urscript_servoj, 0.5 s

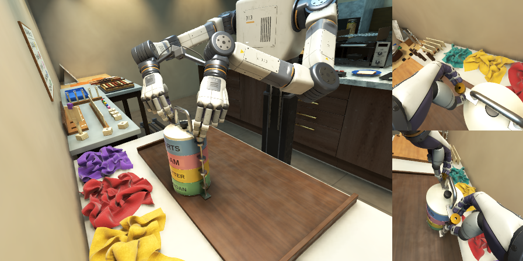R joints 76 17 -74 61 91 -57 -4, 668 14 250, -20 20 -96, 70 71 0, 28, tips 14 26 124, 24 69 126, 6 69 125, -10 40 66, -21 39 59. L joints 50 19 -38 87 10 -95 80, 689 179 251, 20 -19 -96, -70 -72 0, 28, tips 15 -25 124, 24 -68 125, 7 -69 125, -9 -41 65, -22 -39 59. Torso joints 800. Base. Camera 1019 556 488, -58 -69 -43, -73 68 -10
servoj([1.3195, 0.2994, -1.2997, 1.0663, 1.5885, -0.9935, -0.0634]) # right
rq_move(180) # right
set_thumb([0.014, 0.026, 0.124]) # right
set_index([0.024, 0.069, 0.126]) # right
set_middle([0.006, 0.069, 0.125]) # right
set_ring([-0.010, 0.040, 0.066]) # right
set_little([-0.021, 0.039, 0.059]) # right
servoj([0.8776, 0.3348, -0.6623, 1.5179, 0.1744, -1.6644, 1.3947]) # left
rq_move(180) # left
set_thumb([0.015, -0.025, 0.124]) # left
set_index([0.024, -0.068, 0.125]) # left
set_middle([0.007, -0.069, 0.125]) # left
set_ring([-0.009, -0.041, 0.065]) # left
set_little([-0.022, -0.039, 0.059]) # left
set_torso([0.800])
set_base([0.000, 0.000, 0.0000])

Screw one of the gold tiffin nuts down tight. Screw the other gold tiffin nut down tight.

servoj([1.3231, 0.3184, -1.3209, 1.1166, 1.5358, -0.9667, 0.0442]) # right
rq_move(236) # right
set_thumb([0.015, 0.030, 0.124]) # right
set_index([0.024, 0.063, 0.125]) # right
set_middle([0.006, 0.061, 0.125]) # right
set_ring([-0.010, 0.040, 0.065]) # right
servoj([0.8718, 0.3541, -0.6578, 1.5297, 0.2125, -1.6271, 1.3383]) # left
rq_move(209) # left
set_thumb([0.015, -0.029, 0.124]) # left
set_index([0.024, -0.061, 0.125]) # left
set_middle([0.007, -0.064, 0.125]) # left
set_little([-0.021, -0.039, 0.059]) # left
set_base([0.000, 0.000, -0.0003])
